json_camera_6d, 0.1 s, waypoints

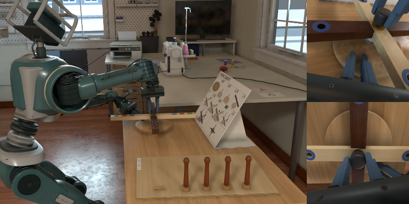R -1 40 1707, 3 96 28, -96 11 -26, 31. L -57 84 1774, 82 56 -14, -34 26 -90, 12. Base. Camera 625, -1 -96 -29
{"right": {"position": [-0.001, 0.040, 1.707], "rotation": [0.284, 0.263, -0.922, -0.958, 0.108, -0.264], "gripper": 0.031}, "left": {"position": [-0.057, 0.084, 1.774], "rotation": [0.466, -0.786, -0.405, -0.338, 0.265, -0.903], "gripper": 0.012}, "base": [0.000, 0.000, 0.000]}

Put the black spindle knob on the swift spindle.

{"right": {"position": [-0.001, 0.042, 1.708], "rotation": [0.241, 0.269, -0.932, -0.970, 0.096, -0.223], "gripper": 0.000}, "left": {"position": [-0.058, 0.090, 1.776], "rotation": [0.478, -0.779, -0.405, -0.338, 0.262, -0.904], "gripper": 0.012}, "base": [0.000, 0.000, 0.000]}
